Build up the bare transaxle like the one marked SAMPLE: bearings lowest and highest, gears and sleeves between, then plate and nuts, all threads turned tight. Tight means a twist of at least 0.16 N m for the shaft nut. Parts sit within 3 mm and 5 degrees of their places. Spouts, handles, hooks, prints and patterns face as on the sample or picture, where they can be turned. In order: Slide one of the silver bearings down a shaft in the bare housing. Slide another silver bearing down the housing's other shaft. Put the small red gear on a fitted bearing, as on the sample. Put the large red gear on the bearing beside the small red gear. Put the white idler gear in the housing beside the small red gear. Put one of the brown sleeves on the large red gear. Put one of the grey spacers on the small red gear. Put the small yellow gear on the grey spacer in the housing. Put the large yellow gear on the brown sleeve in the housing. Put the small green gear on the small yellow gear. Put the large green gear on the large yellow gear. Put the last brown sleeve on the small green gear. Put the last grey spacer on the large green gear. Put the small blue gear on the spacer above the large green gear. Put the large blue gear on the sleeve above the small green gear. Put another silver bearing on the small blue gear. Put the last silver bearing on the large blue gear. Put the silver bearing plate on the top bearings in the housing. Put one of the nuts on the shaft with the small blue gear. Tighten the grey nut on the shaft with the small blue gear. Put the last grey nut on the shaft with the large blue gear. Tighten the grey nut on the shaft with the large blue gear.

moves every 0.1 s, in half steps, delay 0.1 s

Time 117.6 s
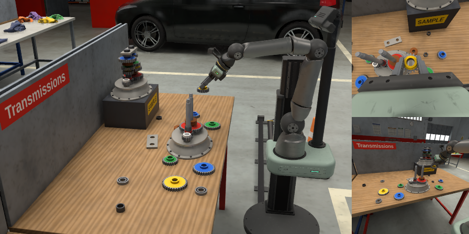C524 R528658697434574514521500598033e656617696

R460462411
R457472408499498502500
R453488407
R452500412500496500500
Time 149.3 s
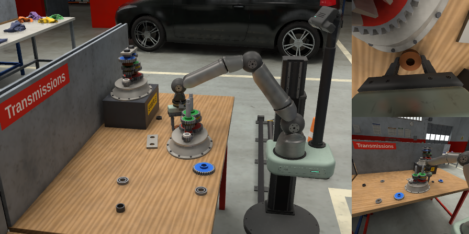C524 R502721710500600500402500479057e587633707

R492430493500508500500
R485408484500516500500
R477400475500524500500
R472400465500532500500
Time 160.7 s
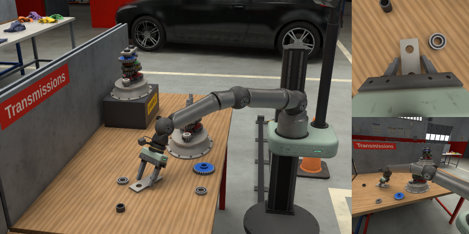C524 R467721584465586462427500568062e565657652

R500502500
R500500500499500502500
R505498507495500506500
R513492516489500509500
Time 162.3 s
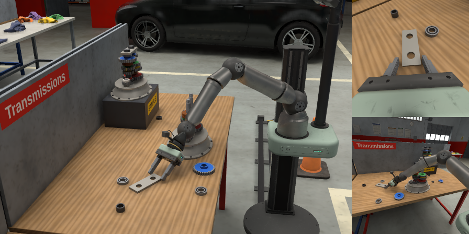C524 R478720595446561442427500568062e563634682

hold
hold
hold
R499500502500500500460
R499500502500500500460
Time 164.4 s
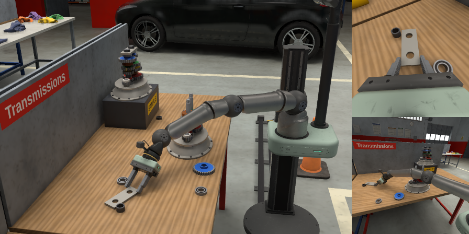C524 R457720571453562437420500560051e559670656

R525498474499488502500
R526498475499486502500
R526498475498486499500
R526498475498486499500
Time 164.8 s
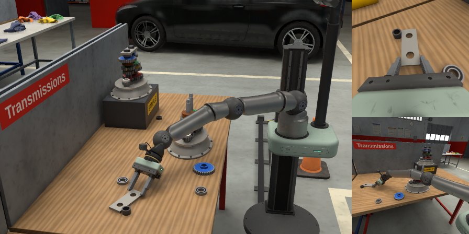C524 R461720565459562433415499552051e560671655

R528498477499486502500
R527498478499486502500
R524498481500486500500
R521500484500488500500
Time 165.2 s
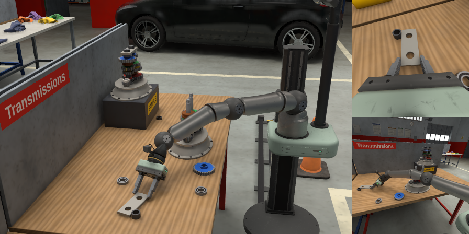C524 R467720560466561429410500543051e560671654

R516498490497492500500
hold
hold
hold
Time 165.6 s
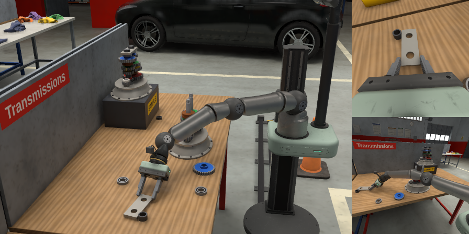C524 R471720558471561427407500537051e560671654

R512500492500494500500
R524500484500488500500
R531498479500484500500
R534498482500482500500
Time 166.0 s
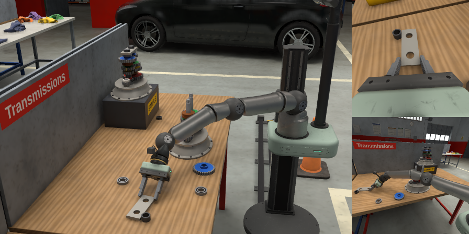C524 R473720556474561425406500533051e560671654

R534500482499482502500
R536500483499482502500
R537500484498480499500
R536498486498482499500
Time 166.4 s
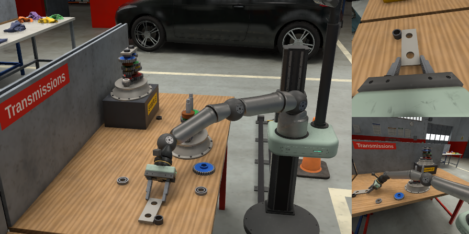C524 R481720552484562423402499519051e561671653

R534500487500482500500
R534498487500482500500
R534500487499482502500
R535498490497482500500
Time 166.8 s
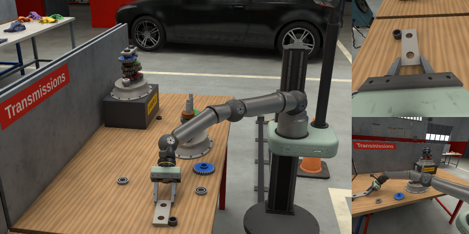C524 R489720549496562421400500505051e561672652

R528498495498486499500
R518500500500490500500
R501498514500502500500
R485498532500514500500
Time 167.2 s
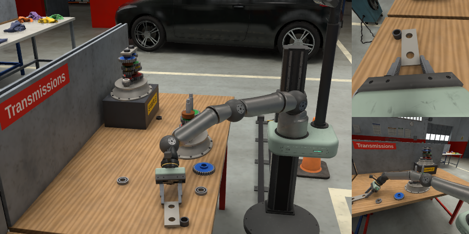C524 R495720548504561421400500494051e561672652

R484498547498520499500
R490498555498524499500
R493498560500526500500e500420555
R496498563500526500500e502430549
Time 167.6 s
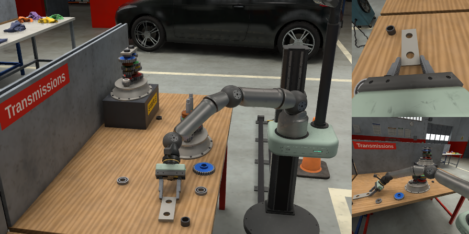C524 R492720557493561421400500509051e559657663

R498502561500524500500e503444552
R499500557500522500500e502456549
R499502544500516500500e502470538
R501502530500510500511e499484526
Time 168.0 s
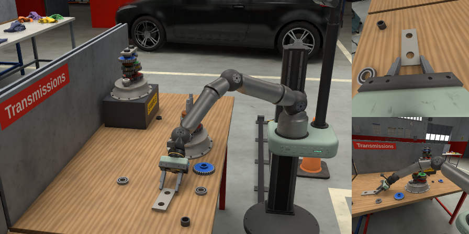C524 R492720571478561424404500528051e560643674

R500502516500506500500e498494514
hold
hold
hold
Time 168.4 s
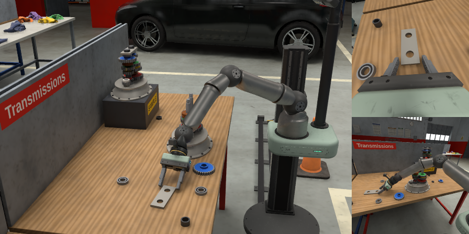C524 R492720575474561425406500533062e560641678

hold
R500478500
R502456494
R512448468501506498500
R519456440503510500484
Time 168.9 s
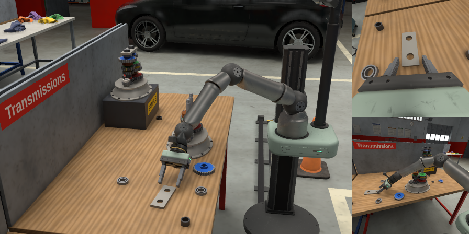C524 R492715574474561425405500533062e561638677

R528470418503514500500
R527484413503516500500
R531488408503516500500
R530486410503518500500
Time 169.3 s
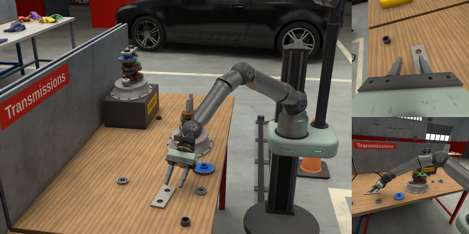C524 R497709558467563429409500542046e572634660

R530488410501518498500
R530490410501516498500
R529490411503516500500
R529492414503516500500
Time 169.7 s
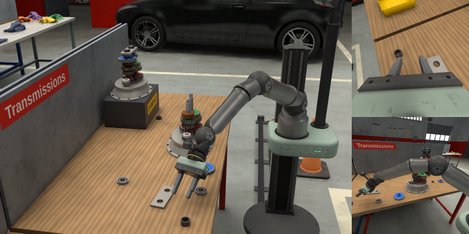C524 R504706538460564435415500553046e586639639

R519512438501512498500
R504530464
R496526486500502500500
hold
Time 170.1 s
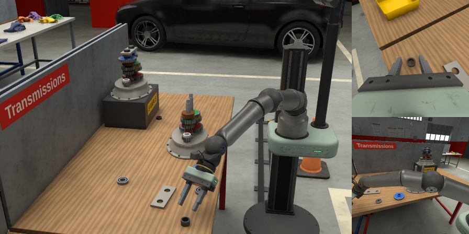C524 R508708524455566439420500560046e594652626

R499500502
hold
hold
hold
R495516496
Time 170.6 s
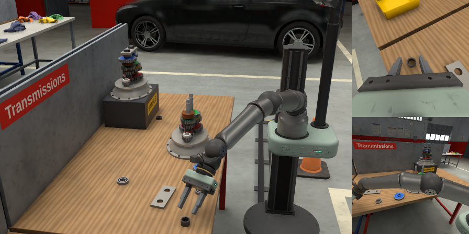C524 R508709523455566440420500560046e593654625

R492530493
R491538492
R494532492
R497530495
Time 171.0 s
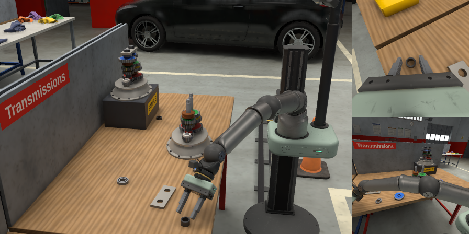C524 R507715522455566440420500560046e592659625

R498522499
R500510500
R500504500
hold
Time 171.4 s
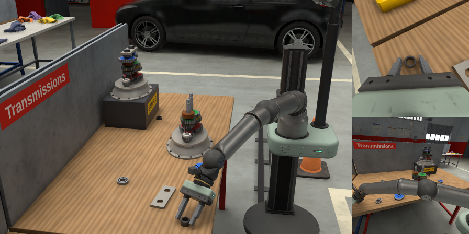C524 R506719522455566440420500560046e591663624

R500500500500500500460
R500500500500500500460
R500500500500500500469
hold
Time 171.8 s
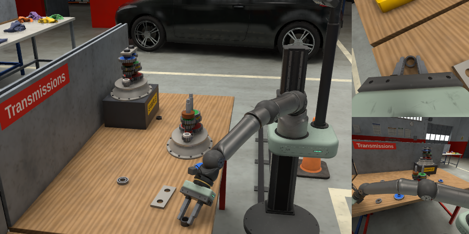C524 R506720522455566440420500560031e591663624

R502486501
R500462506
R500440524
R501432554500498500500
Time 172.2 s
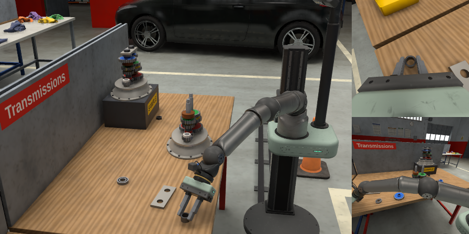C524 R506714523455565439420500560031e591660625

R506432576
R505440589501498498500
R506450592501496498500
R506454595
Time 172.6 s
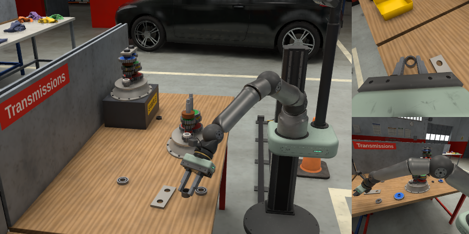C524 R507700540456565439419500559031e593636635

R507454596501498498500
R507456596501496498500
R503456598
R503456598500498500500e512442579
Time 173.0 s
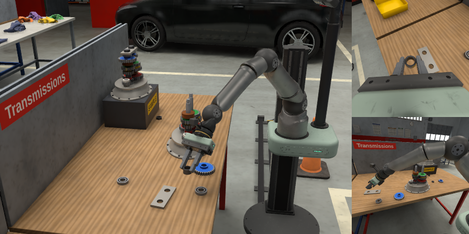C524 R509690561457566438418500557031e593617654

R505456596
R505456596501498498500
R503456598501496498500
R505456599
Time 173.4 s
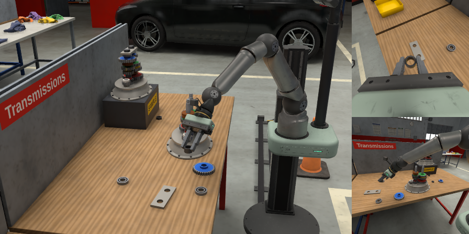C524 R510680583458566437417500555031e596605671

R505456599500498500500
R506456595
R506456595500498500500
R506456597
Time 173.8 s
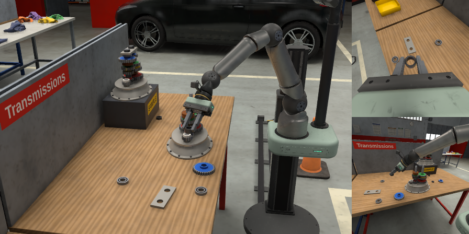C524 R511670604459566437416499554031e603597687

R505458599498498499500
R505460596498496499500
R506462597
R505466599500498500500
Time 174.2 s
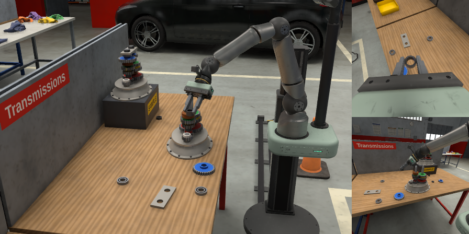C524 R512661626461565435415500552031e613592696

R505470602
R504474603500498500500
R504478603500496500500
R504484603
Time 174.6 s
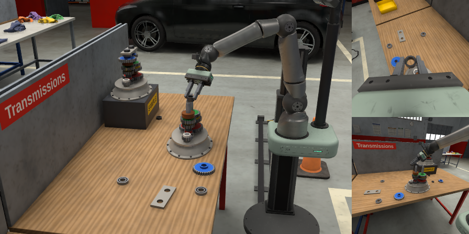C524 R514655649461565435414500551031e621590701

R504490603501498498500
R504496603500498500500
R501506588500498500500
R502516559
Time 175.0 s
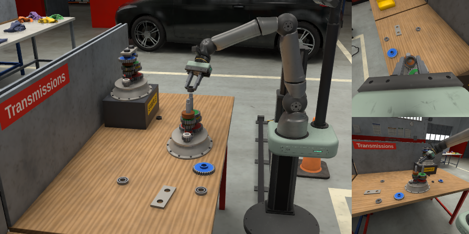C524 R514653672463565434413500549031e623589704

R500518531
R500510513
hold
hold
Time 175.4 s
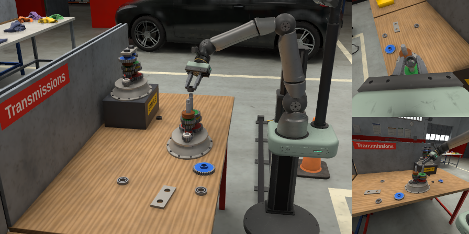C524 R514656678463565434413500549031e622590706

hold
R500514500
R500530500
R500536500
R500536500
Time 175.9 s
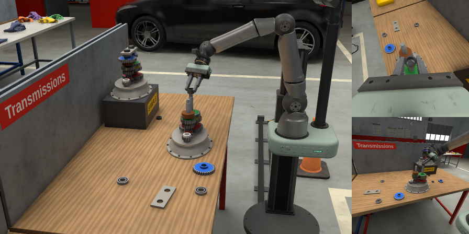C524 R514659678463566434413500549031e621590706

R500544500
R500552500
R500558500
R500560500
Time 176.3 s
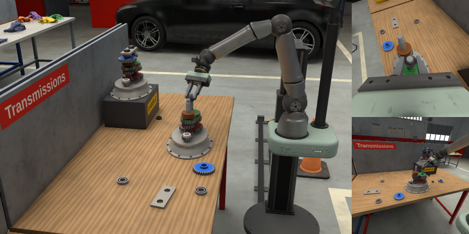C524 R514669678463565434413500549031e617591706

R500546500
R502528501500500500510
R502512501
R500504500
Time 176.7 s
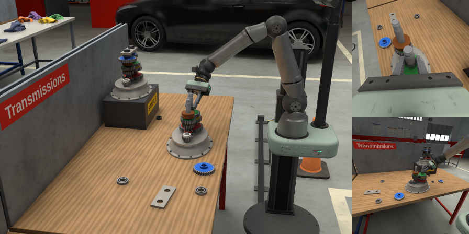C524 R515679678463565434413500549040e612592707

hold
hold
hold
R512486520
R522474545503500500500
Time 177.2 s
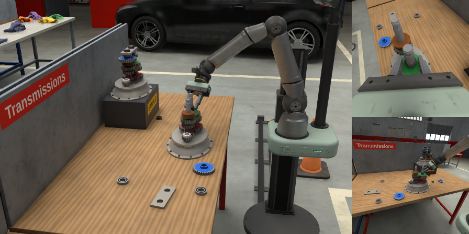C524 R515679678463565434413500549041e612592707

R524480573510500495500
R518500592520502488507
R511522601527502484500e496502517
R505538602531502482500
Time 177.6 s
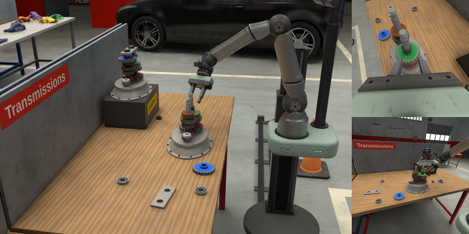C524 R519676693465572440413500550048e617591708

R501544606533504480500
R504542606533504480500
R504544606533504480500
R504548606533504480500
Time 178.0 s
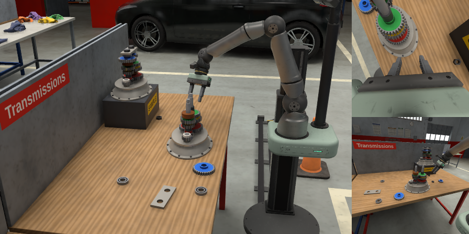C524 R520685716476588460414500551048e611593712

R502546605533504480500
R502544605531504479500
R504546600531504479500
R503548592530504481500
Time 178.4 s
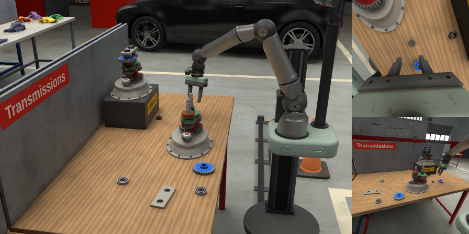C524 R521695740489598483416500554048e600598715

R501552564522502487500
R501552533512500492500
R502534513
R500514503
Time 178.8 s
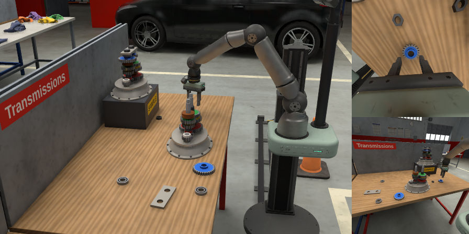C524 R521706755500600499417500555048e591604717

R500502500502500501500
hold
hold
hold
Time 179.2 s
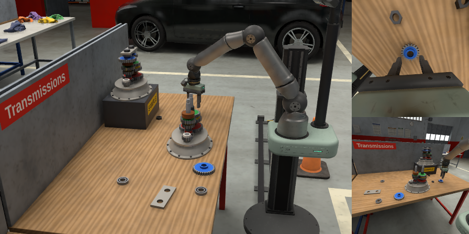C524 R521708755500600500417500555048e590604717

R500516497
R501534498
R500540500
R500538500
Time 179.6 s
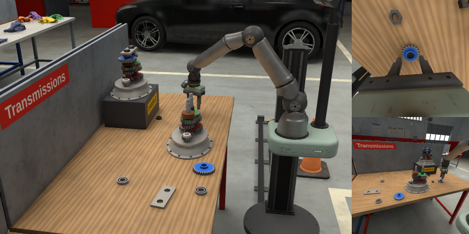C524 R521711755500600500417500555048e589605717

R500532500
R500524500
R500514500
hold
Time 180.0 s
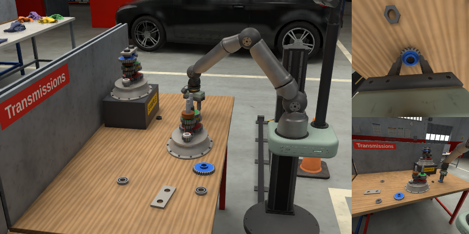C524 R521719755500600500417500555048e585608718

hold
R500498500500500500460
R500498500500500500460
R500500500500500500467
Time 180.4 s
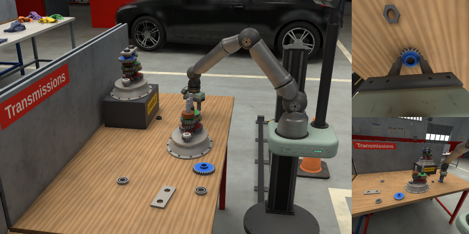C524 R521719755500600500417500555033e585608718

hold
R500496500
R500474497
R499446492
R497424473500502500500
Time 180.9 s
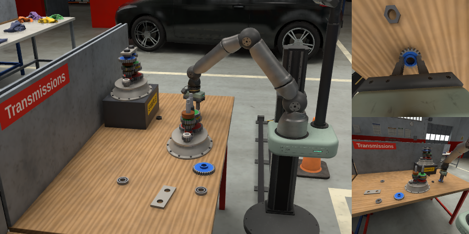C524 R521717755500600500417500555033e586607718

R495414451
R495416432500504500500
R494424424
R492426420500504500500
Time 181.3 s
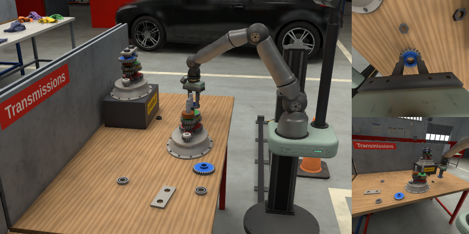C524 R521700745500600500418500557033e595601711

R492426420
R493426423498502499500
R493426423498504499500
R493424425500504500500
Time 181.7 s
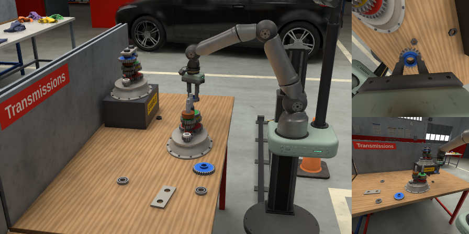C524 R519683727500600500419500559033e602596705

R493424425
R493424425500502500500
R493426423500504500500
R493434415500504500500
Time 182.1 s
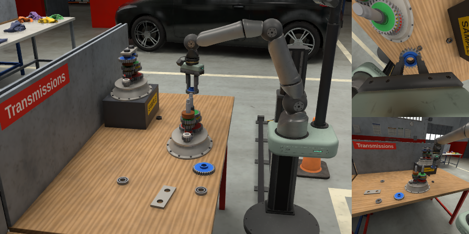C524 R517666710500600500421500561033e607594700

R493444410500504500500
R491458406500504500500
R493474407499504502500
R494496427
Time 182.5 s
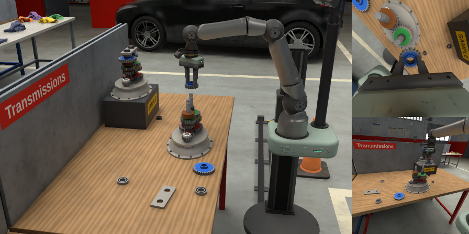C524 R516654690500600501423500563033e606595696

R497512455
R497512482
hold
R500498500500502500500
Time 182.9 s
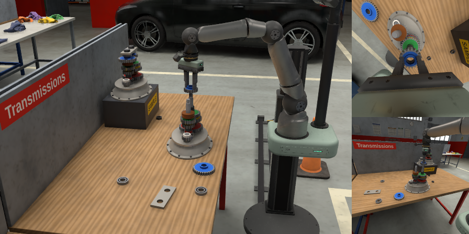C524 R515655679500600500423500564033e605595692

hold
hold
R502514501
R502530501
